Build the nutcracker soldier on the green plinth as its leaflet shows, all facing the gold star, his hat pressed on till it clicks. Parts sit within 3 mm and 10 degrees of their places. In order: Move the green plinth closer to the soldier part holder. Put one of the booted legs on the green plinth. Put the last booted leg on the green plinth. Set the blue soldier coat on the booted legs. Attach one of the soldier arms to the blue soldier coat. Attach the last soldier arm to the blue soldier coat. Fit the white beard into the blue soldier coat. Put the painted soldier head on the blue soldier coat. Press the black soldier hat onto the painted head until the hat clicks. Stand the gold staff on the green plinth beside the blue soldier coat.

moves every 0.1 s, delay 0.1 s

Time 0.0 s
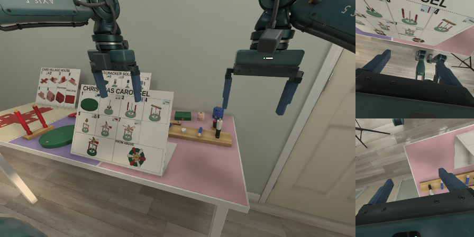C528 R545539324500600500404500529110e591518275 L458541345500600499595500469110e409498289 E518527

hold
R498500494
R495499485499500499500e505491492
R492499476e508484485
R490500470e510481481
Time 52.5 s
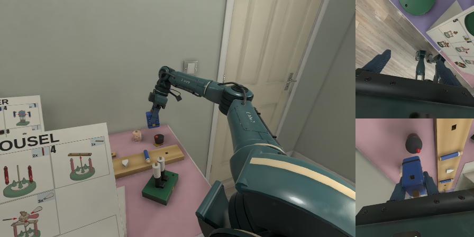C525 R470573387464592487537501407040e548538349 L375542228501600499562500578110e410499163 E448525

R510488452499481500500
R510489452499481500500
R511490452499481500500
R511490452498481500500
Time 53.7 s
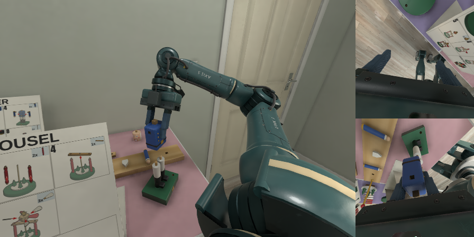C525 R484558330484591462592501461040e562539345 L375541228501600499562500578110e410499163 E448525

R503507488499495500500
R501508495499498500500
hold
hold
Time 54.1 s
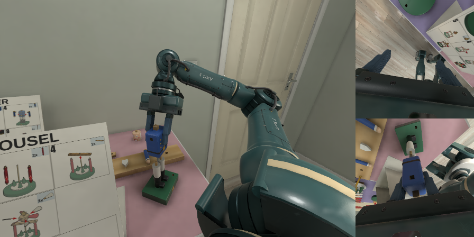C525 R485561327485590460594500466040e563540345 L375541228500600499562500578110e410499163 E448525

hold
R500501500
R500503500
R500505500
R500506500501500500500
R500506500
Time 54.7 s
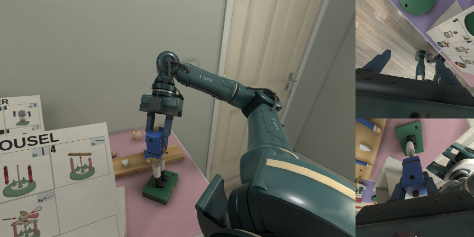C525 R485562327485590460594500466040e563541345 L375541228500600499562500578110e410499163 E448525

R500505499
R500505499
R500505500
R500506500
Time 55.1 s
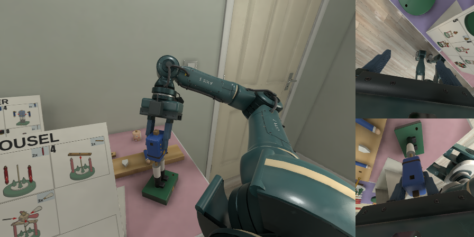C525 R485565327485591461594501466040e564542345 L375541228501600499562500578110e410499163 E448525

R500506500
R500506500
R500505500500501501500
R500505500
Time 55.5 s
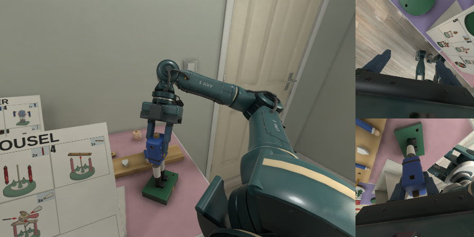C525 R485567327485591461594501466040e565543344 L375541228501600499562500578110e410499163 E448525

R500505500
R500506500
R500505500
R500503500
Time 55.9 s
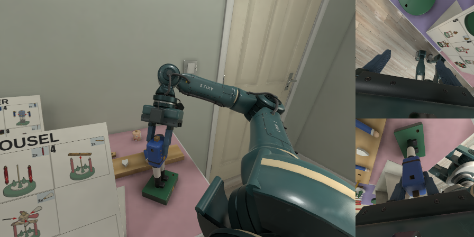C525 R485570327484591461594501465040e565544344 L375541228501600499562500578110e410499163 E448525

R500501500
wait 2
R500501500500500500514
R500501500500500500512
hold
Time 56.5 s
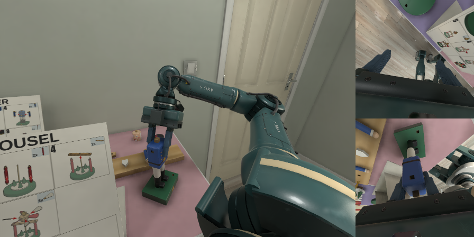C525 R485570327484591461594501465048e565544344 L375541228500600499562500578110e410499163 E448525

hold
hold
hold
R502488505
R504477511
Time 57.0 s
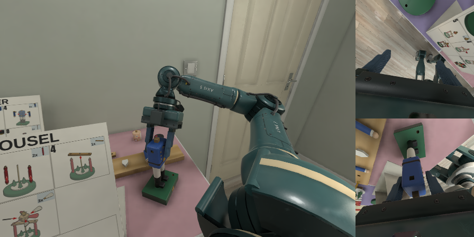C525 R485569327484591461594501465052e565544344 L375541228501600499562500578110e410499163 E448525

R503471516501498500500
R499473519501495501484
R492483524501491501500e485485504
R486494527501488501500e478486506
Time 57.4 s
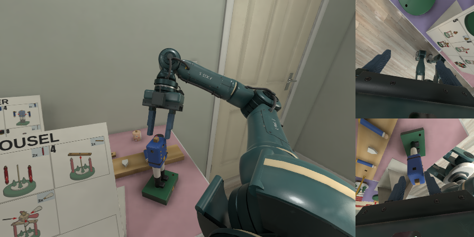C525 R485558336486591461596503472037e560539346 L375541228500600499562500578110e410499163 E448525

R481507529501485501500e475491507
R477519530501483501500
R477527528501482501500
R478531527501482501500
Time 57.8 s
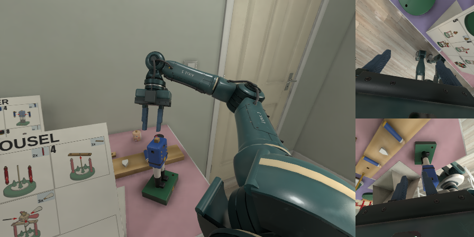C525 R476564348494591459600504496036e548536349 L375542228500600499562500578110e410499163 E448525

R480533526501482500500
R482534525501482499500
R485534523501482498500
R489531520501484497500
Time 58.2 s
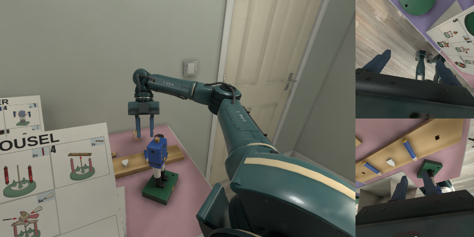C525 R468578358507591459597503522036e533538351 L375542228500600499562500578110e410499163 E448525

R493527515500487498500
R495522511500490498500
R498513506500494499500
hold
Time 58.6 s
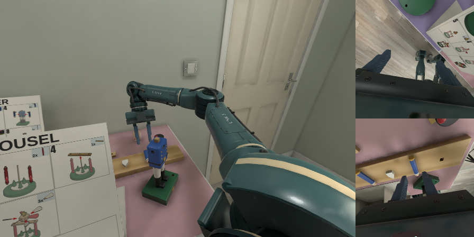C525 R466587363516590460593500537036e524541351 L375542228500600499562500578110e410499163 E448525

hold
hold
R500508499
R500517499500499500500
